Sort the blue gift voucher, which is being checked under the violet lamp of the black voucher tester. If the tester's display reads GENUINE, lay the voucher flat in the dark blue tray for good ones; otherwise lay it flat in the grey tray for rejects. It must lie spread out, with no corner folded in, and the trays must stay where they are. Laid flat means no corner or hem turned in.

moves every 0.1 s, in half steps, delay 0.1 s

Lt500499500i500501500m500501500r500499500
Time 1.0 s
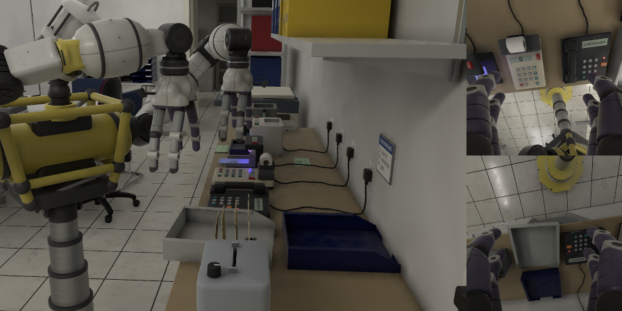C516 R458592576500600500519500598202t529383735i529616735m471616735r471384735e356530521 L505595675500600500481500402202t529617735i529383734m471383734r471617734e472527787

R491500488 L498502508498496499500t500488500i500512500m500512500r500488500
R479500469 L494504522498488499500r500488500
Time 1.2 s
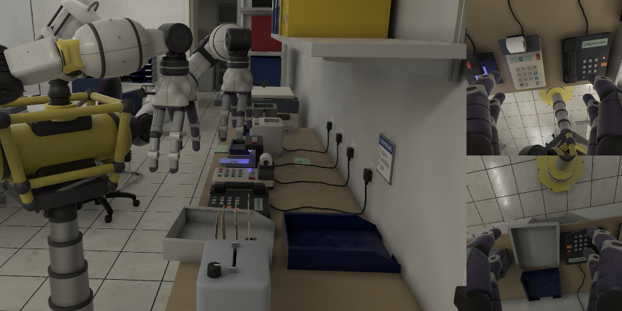C516 R458592575500600500519500598202t529383735i529616735m471616735r471384735e356530521 L505595675500600500482500402202t529616735i529384735m471384735r471616735e472528787

R465498449 L491504539497478498500t500489500i500511500m500511500r500489500
R452500432 L488504551496472495500t500494500i500511500m500511500r500489500
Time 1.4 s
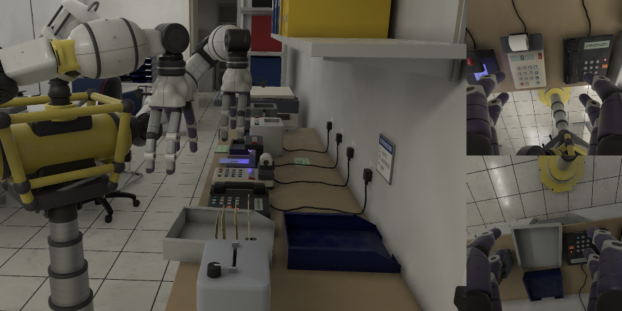C516 R455592571500600499519500598202t529383735i529616735m471616735r471384735e353530519 L504595678501600499487499401185t529606735i529395735m471395735r471605735e470529790

R443500423 L486506559494468494500t500495500i500511500m500511500r500489500
R441498419 L485506561494466494500t500495500i500511500m500511500r500489500e433526558
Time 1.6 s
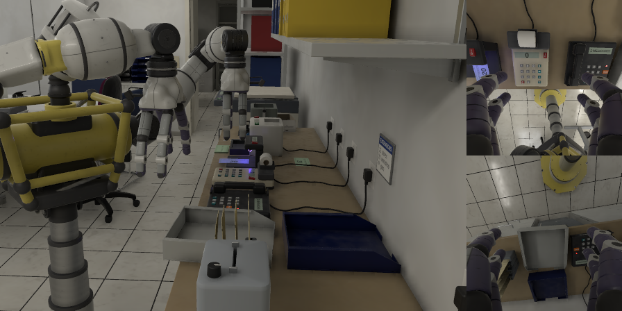C516 R450593564501600500519500598202t529383735i529616735m471616735r471384735e347530513 L503596684503600496499496400175t529602735i529401735m471401735r471599735e466533796

R440498413 L485508565496466495500t500493500i500511500m500511500r500489500
R440498413 L483506564499466495500t500492500i500511500m500511500r500489500
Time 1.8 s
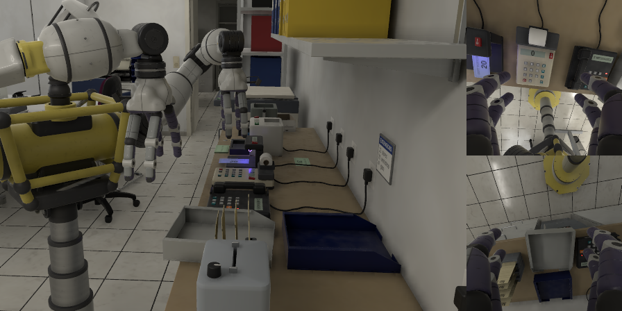C516 R444592555502600500519500598202t529383735i529616735m471616735r471384735e340531505 L501597690505600493512492401166t529598735i529407735m471407735r471593735e459537803

R441500412 L483508564499464495500t500492500i500511500m500511500r500489500
R441498414 L484506563499466495500t500492500i500511500m500511500r500489500
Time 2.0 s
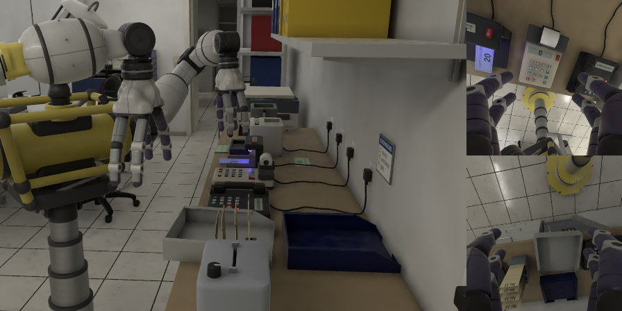C516 R437592545502600500519499598202t529383735i529616735m471616735r471384735e332532499 L500598697508599491525489404153t529593735i529414735m471414735r471586735e451541809

R440498416 L486506564499466495500t500491500i500511500m500511500r500488500e428528539
R440498413 L485508565499466495500t500491500i500512500m500512500r500488500e442546540
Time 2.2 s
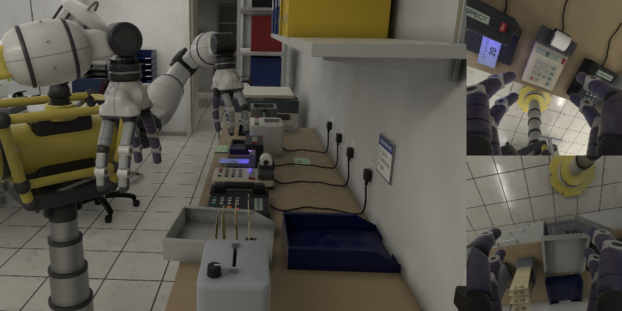C516 R431592536502600501519499598202t529383735i529616735m471616735r471384735e325534493 L498599704511599490537487408141t529588735i529421735m471421735r471579735e441543814

R443500415 L486508564499466495500t500491500i500512500m500512500r500488500e438542535
R445500419 L484508563499466495500t500491500i500512500m500512500r500488500e448548532
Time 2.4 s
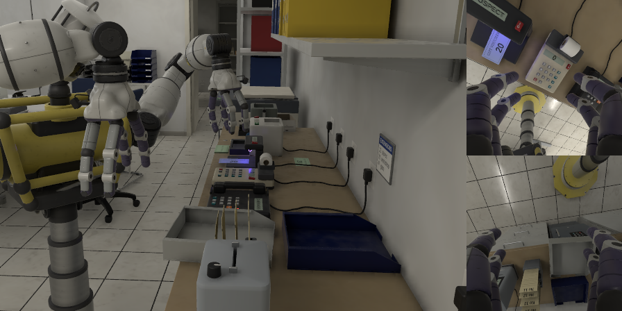C516 R424592527502600501519499598202t529383735i529616735m471616735r471384735e317536488 L497600711514598489548483414128t529582735i529428735m471428735r471572735e434549819

R447500425 L484506563499464495500t500490500i500512500m500512500r500488500e452552530
R456500437 L486508564498464496500t500490500i500512500m500512500r500488500e462560529
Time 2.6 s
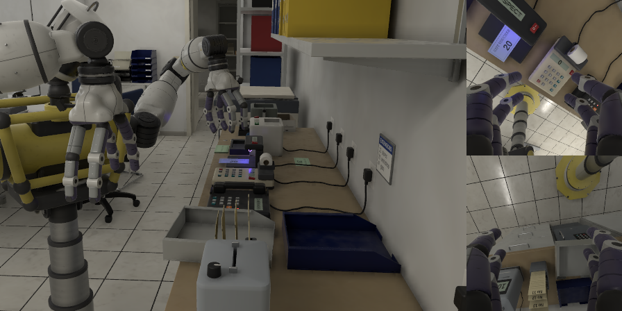C516 R418592518501600501519499598202t529383735i529616735m471616735r471384735e310538485 L495600717518598489559480422115t529576735i529435735m471435735r471564735e427556823

R462500445 L486508564498464496500t500490500i500512500m500512500r500488500e460558525
R469498454 L486506564499466495500t500489500i500512500m500512500r500488500e466562522
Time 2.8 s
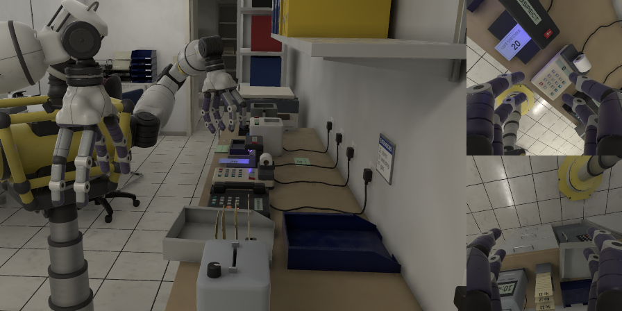C516 R414592512501600501519499598202t529383735i529616735m471616735r471384735e304539482 L494601724521597488569477431102t529569735i529442735m471442735r471557735e422563827

R479500469 L484508563499466497500t500488500i500512500m500512500r500488500e459554518
R491500488 L486508564498464496500t500488500i500512500m500512500r500488500e451546513
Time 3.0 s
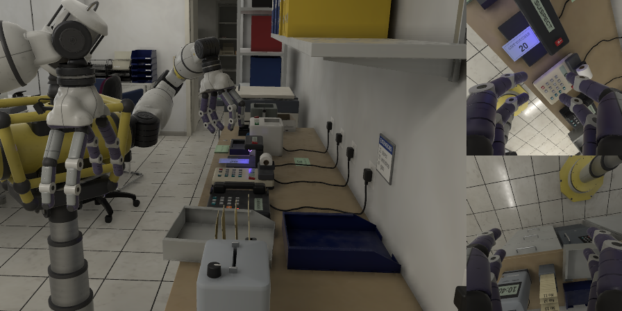C516 R411592507501600501519499598202t529383735i529616735m471616735r471384735e300540480 L492602731525596489576474441088t529563735i529449735m471449735r471550735e418571830

L486506564498464496500t500488500i500513500m500513500r500487500e461552512
L486506564498464496500t500487500i500513500m500513500r500487500e455546509
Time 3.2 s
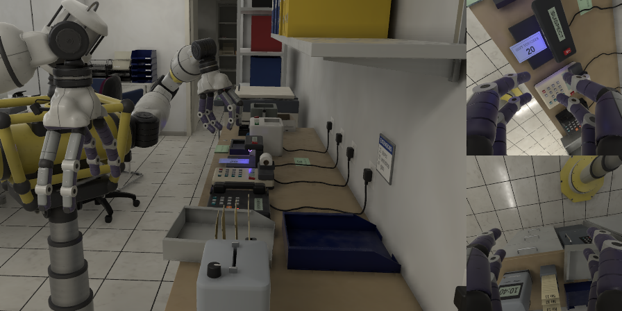C516 R410592507501600501519499598202t529383735i529616735m471616735r471384735e299541480 L491603737527596490583471453073t529555735i529457735m471457735r471543735e412578832

L486508564498466496500t500487500i500511500m500511500r500489500e459548506
L484506563498464496500t500487500i500506500m500506500r500494500e469554505
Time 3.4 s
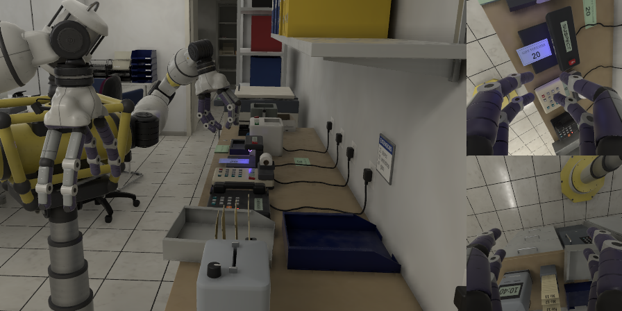C516 R410592507500600500519500598202t529383735i529616735m471616735r471384735e300540480 L489604744530595491588469464056t529547735i529465735m471465735r471535735e407585833

R500500500 L486508559498466496500t500487500i500503500m500503500r500497500e464542502
L487508553499470497500t500498499i500504499m500504499r500496499e463528499
